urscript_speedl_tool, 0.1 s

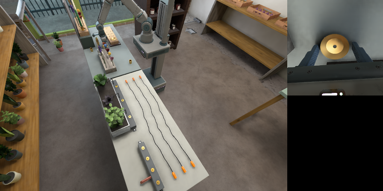R -420 857 1256, 1 100 1, -46 0 89, 79. Base. Camera 873, 3 83 55, 100 -4 0

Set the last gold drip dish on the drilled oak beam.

speedl(in_tool([0.001, -0.004, -0.002, 0.04, 0.01, 0.00]), a=5)
rq_move(79)
set_base([0.000, 0.000, 0.00])
